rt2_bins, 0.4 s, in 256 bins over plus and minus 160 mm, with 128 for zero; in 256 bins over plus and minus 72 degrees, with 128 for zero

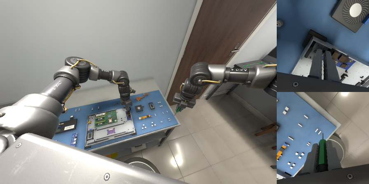R 505 -160 168, 0 0 -100, -15 -99 0, 16. L 496 204 43, -16 -7 -99, -66 -73 16, 5. Base. Head 14 48. Camera 127 19 695, 65 16 -74, 24 -97 0

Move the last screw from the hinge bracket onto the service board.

0 128 128 128 128 128 128 255 129 129 134 128 128 128 239 128 128 128 128 128
